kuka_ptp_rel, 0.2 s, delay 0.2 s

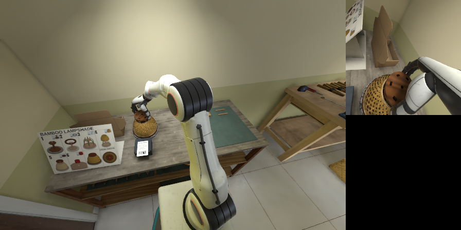R joints -14 28 93 27 36 -67, 692 252 194, -1 0 -100, 70 71 -1, 116, tips 21 -4 177, 34 133 178, 8 134 178, -14 61 79, -31 59 72. Torso joints 573. Base. Camera 22 141 822, 69 -14 -71, -19 -98 0

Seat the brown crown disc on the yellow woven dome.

PTP_REL {A1 0.00, A2 0.05, A3 0.00, A4 0.06, A5 -0.04, A6 -0.04}
GRIP(101.5)
